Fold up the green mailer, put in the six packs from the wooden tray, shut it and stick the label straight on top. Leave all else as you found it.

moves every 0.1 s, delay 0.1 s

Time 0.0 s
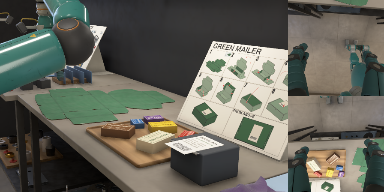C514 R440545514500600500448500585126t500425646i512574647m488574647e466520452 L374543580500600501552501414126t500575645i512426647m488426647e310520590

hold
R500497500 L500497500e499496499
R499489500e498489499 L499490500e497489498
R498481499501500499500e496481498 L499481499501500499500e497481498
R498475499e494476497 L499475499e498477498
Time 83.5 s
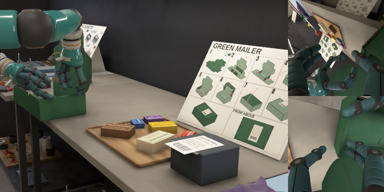C514 R443570577498598520432484572047t500468645i512532647m488532646e438516487 L426568561587538470496567574071t500545644i512457645m488457646e330558637

R485516511477514493500t500504500i500495500m500495500e480495556 L499514504
R487525506482509494500t500504500e483505542 Lt500515499
R493528502489504496500t500502501i500496500m500496500e489511525 L499514503497499502500
R498526501495501498500t500503501i500496501m500496501e494513512 L499514503t500515499
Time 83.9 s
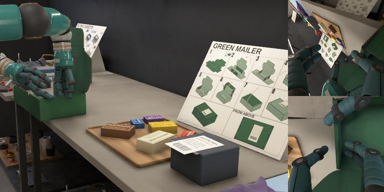C514 R437576580508599490446513583037t500473645i512528646m488528646e430512511 L426568561587538470496567574070t500545644i512457645m488457646e330558637

R500523501498500499500i500496500m500496500e496511506
R500524501498500499500t500504500i500495500m500496500e497512505 Lt500515499
R500517501t500502500i500498500m500499500e499508504
Rt500507498i500494499m500495499
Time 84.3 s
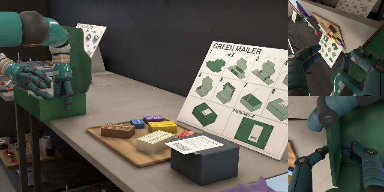C514 R436587580510598484447520583028t500477646i512522647m488523646e428518516 L426568561587538470496567574070t500544644i512457645m488457646e329558637

Rt500502500i500498500m500498500
Rt500504499i500497499m500497499 Lt500514499
Rt500508497i500494498m500494498
Rt500501501i500498501m500498501
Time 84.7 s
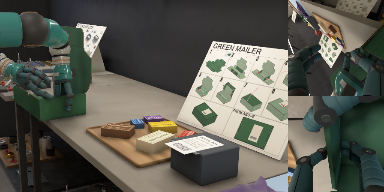C514 R436588580511598484447519583021t500482645i512519646m488520646e428518516 L426568561587538470496567574070t500544644i512457645m488457646e330558637

Rt500499501i500500501m500501501
Rt500503500i500497500m500498500
Rt500498501i500500501m500499500
Rt500500501i500498500m500498500
Rt500500501
Rt500506498i500495498m500497499 Lt500514499
Rt500501500i500499500m500500501
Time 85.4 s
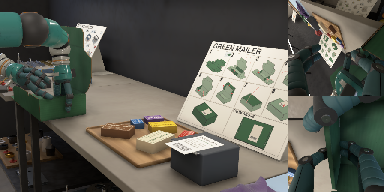C514 R436588580511598484447519583014t500484645i512515647m488517646e428518516 L426568561587538470496567574070t500544644i512457645m488457646e330558637

Rt500499500m500499500 L499513503
Rm500499501 L500511503
L500509503
L500506502
L500503501
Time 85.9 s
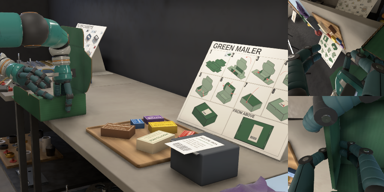C514 R437588580510598484447519583013t500485645i512515647m488515647e428518516 L426568561587539470495567574070t500544644i512457645m488457646e330558637

R500501500 L500501500t500512499
L500500500
L499500502t500507500
L498500503t500504500
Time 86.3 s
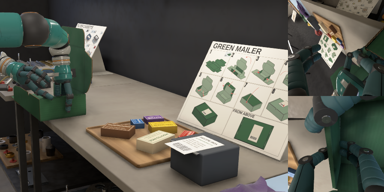C514 R437588580511598484447519583014t500485645i512515647m488515647e428518516 L426567561587539470494568573077t500551644i512457645m488457646e331557637

Rm500499499 L498501503t500501500
Lt500499500
R500502500 Lt500498500
Lt500498500
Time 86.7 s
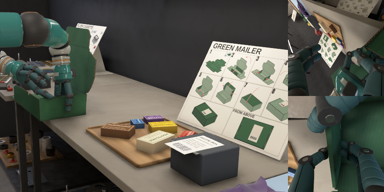C514 R437588580511598484447519583014t500485645i512515647m488515647e428518516 L426566561587539470494569572077t500551644i512457645m488457646e330557637

Lt500497500
Ri500498499 Lt500496500
Ri500499499 Lt500496500
R499502499 Lt500497500
Lt500498500
hold
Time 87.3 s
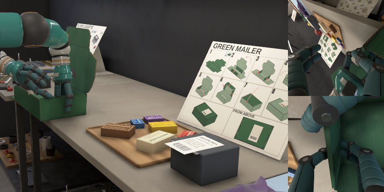C514 R436588580511598484447519583013t500485645i512515646m488515646e428518516 L425567562587539470494569572071t500545644i512457645m488457646e330557637

Ri500500501
hold
L498498498
L493492496
L481486502
L463484518500501499500
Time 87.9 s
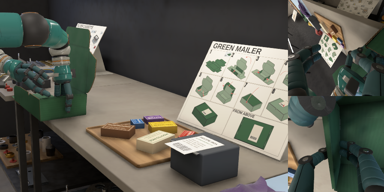C514 R436588580510598484447519583013t500485645i512515647m488515646e428518516 L424565561587539470494569572070t500545644i512457645m488457646e330557637

L456487531503503502500e455470534
L464492536507508507500e458446536
L479497535510512511500e468430530
L492503534513515515500e483428518
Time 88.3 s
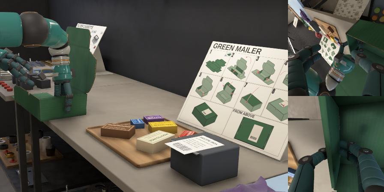C514 R436588580511598484447519583013t500485645i512515647m488515646e428518516 L407559574582546466496563577070t500544644i512457645m488457646e315543650

L500503534514516516500e496435508
L503503534514515516500
L504504534514515517500
L504504534515517518500
